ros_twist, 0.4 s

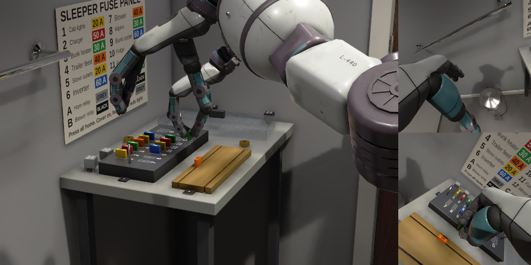R 639 -397 915, 0 0 -100, 97 -24 0, 3, tips 22 48 152, 33 71 154, 8 70 153. L 682 5 1099, 0 0 -100, -100 0 0, 119, tips 21 13 152, 30 -130 154, 6 -130 154. Base. Camera 625 1117 1408, 0 -95 -31, -100 1 -1

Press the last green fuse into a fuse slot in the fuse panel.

right_twist: {linear: {x: 0.052, y: 0.006, z: 0.015}, angular: {x: 0.00, y: -0.04, z: 0.71}}
right_gripper: {position: 0.000}
right_thumb: {thumb_x: 0.000, thumb_y: 0.000, thumb_z: 0.000}
right_index: {index_x: 0.000, index_y: 0.000, index_z: 0.000}
right_middle: {middle_x: 0.000, middle_y: 0.000, middle_z: 0.000}
left_twist: {linear: {x: 0.000, y: 0.000, z: 0.000}, angular: {x: 0.00, y: 0.00, z: 0.00}}
left_gripper: {position: 0.119}
left_thumb: {thumb_x: 0.000, thumb_y: 0.000, thumb_z: 0.000}
left_index: {index_x: 0.000, index_y: 0.000, index_z: 0.000}
left_middle: {middle_x: 0.000, middle_y: 0.000, middle_z: 0.000}
cmd_vel: {linear: {x: 0.000, y: 0.000}, angular: {z: 0.000}}
